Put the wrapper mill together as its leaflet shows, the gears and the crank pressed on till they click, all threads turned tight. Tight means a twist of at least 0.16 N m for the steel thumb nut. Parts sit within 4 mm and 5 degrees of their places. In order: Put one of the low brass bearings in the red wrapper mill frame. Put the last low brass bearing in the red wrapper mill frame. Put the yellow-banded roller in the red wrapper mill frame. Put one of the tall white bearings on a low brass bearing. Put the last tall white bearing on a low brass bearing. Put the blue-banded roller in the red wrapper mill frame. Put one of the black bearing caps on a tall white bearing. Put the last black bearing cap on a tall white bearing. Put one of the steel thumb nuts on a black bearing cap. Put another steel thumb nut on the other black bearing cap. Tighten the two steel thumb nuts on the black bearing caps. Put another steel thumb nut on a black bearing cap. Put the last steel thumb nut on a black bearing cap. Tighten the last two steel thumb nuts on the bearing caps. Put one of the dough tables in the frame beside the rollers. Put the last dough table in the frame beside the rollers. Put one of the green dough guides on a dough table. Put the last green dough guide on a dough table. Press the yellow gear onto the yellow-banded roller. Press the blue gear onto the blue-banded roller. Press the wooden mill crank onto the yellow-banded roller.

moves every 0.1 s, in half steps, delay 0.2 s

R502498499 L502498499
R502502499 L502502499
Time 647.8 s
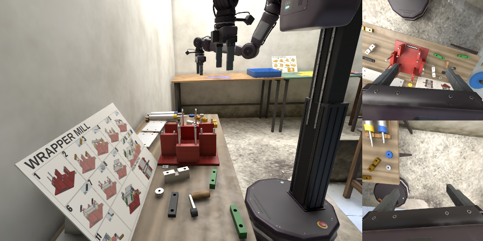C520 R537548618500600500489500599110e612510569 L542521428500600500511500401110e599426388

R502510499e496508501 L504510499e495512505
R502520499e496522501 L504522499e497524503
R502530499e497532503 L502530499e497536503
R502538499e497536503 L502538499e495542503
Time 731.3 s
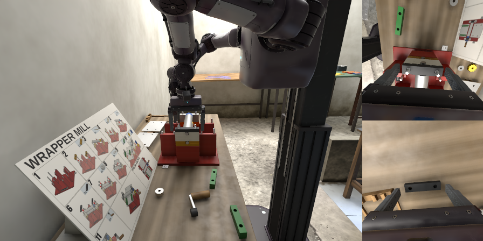C520 R495611527500600500484500401106e548496556 L507577422500600500400500508106e504474357

hold
hold
R502498499500500500474
hold
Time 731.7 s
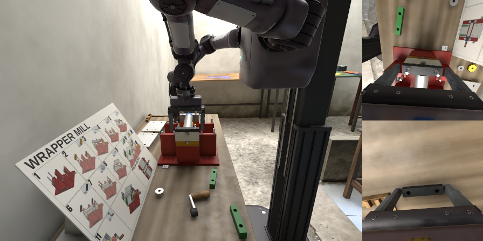C520 R495613527500600500484500401106e547498556 L507577422500600500400500508106e504474357

hold
hold
hold
hold
hold
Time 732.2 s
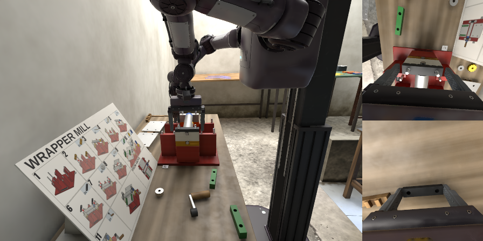C520 R495613527500600500484500401092e547498556 L507577422500600500400500508106e504474357

hold
R503476497 L501478496
R503456495500502500500 L500456494500498500460
R507446481500514500500 L494454482500486500460e516472479
R511444464500528500500 L488466466500472500460
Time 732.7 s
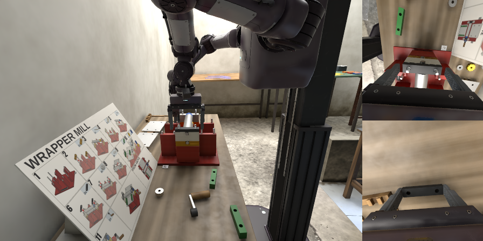C520 R495607527500600500482500402092e549496557 L507571421500600500400500506106e505471355

R517438442500544500500 L475484446500458500500
R523434425500556500500 L464502431500444500460
R525428418500564498500 L458526421500436500460
R529424412500568498500 L459550417500434500473
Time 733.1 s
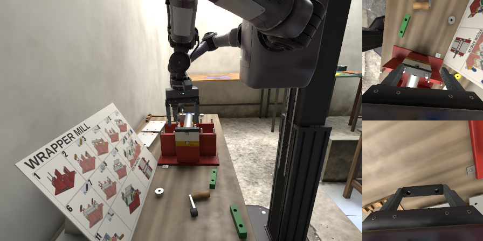C520 R499593513499600500448499415092e550493558 L500569409500600500405500469066e510470344

R527424412500570498500e462468478 L459562419500436500500e521538452
R527424412498572500500e452442469 L457568417500444502500e524536456
R529424412498570500500e450424460 L455570416500464502500e523544460
R531426413499570498500e450424452 L457570417500484502500e523552467
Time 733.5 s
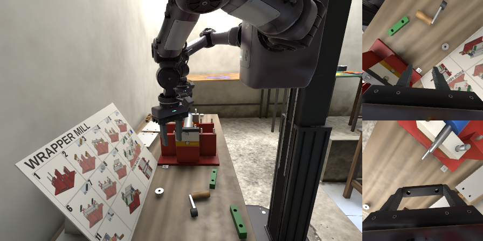C520 R505577494499600500411499454092e544486554 L490584391500600500428500431046e516479332

R527440420500564498500e455436449 L465564427e513544472
R524456432500556498500e461450451 L475558446e510540486
R517474449499542498500e471462460 L484548473e501538496
R513492466498528500500e478480472 L496538493
